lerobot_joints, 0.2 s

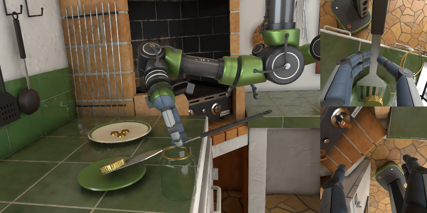R joints 8 7 84 41 -66 107, 581 -222 967, 15 2 -99, -59 -80 -11, 126, tips 0 -75 146, 12 74 147, -12 74 147. L joints 55 -7 110 -55 -108 -113, 145 508 1042, -32 -13 -94, -78 60 18, 12, tips 0 16 145, 12 -13 146, -12 -13 146. Torso joints 838. Camera -376 878 1299, 82 -51 -25, -54 -84 -7
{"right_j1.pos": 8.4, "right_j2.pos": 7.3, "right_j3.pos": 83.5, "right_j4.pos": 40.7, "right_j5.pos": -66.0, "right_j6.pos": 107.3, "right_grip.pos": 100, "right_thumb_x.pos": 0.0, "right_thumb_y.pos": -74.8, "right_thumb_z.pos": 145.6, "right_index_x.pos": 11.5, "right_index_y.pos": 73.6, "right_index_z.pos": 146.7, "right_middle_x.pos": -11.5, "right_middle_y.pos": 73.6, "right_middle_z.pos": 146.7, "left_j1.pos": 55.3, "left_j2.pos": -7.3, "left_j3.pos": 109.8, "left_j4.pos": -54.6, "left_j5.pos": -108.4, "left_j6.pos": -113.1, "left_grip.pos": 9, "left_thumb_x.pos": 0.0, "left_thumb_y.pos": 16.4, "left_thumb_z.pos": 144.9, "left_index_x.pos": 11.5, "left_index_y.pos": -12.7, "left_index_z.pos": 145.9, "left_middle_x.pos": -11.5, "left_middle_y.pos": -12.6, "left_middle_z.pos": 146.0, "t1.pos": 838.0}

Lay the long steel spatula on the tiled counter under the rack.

{"right_j1.pos": 8.4, "right_j2.pos": 7.3, "right_j3.pos": 83.5, "right_j4.pos": 40.7, "right_j5.pos": -66.0, "right_j6.pos": 107.3, "right_grip.pos": 100, "right_thumb_x.pos": 0.0, "right_thumb_y.pos": -74.8, "right_thumb_z.pos": 145.6, "right_index_x.pos": 11.5, "right_index_y.pos": 73.6, "right_index_z.pos": 146.8, "right_middle_x.pos": -11.5, "right_middle_y.pos": 73.6, "right_middle_z.pos": 146.8, "left_j1.pos": 53.6, "left_j2.pos": -5.8, "left_j3.pos": 107.9, "left_j4.pos": -58.0, "left_j5.pos": -110.4, "left_j6.pos": -115.0, "left_grip.pos": 0, "left_thumb_x.pos": 0.0, "left_thumb_y.pos": -4.4, "left_thumb_z.pos": 135.2, "left_index_x.pos": 11.5, "left_index_y.pos": 4.4, "left_index_z.pos": 137.9, "left_middle_x.pos": -11.5, "left_middle_y.pos": 5.6, "left_middle_z.pos": 137.5, "t1.pos": 838.0}
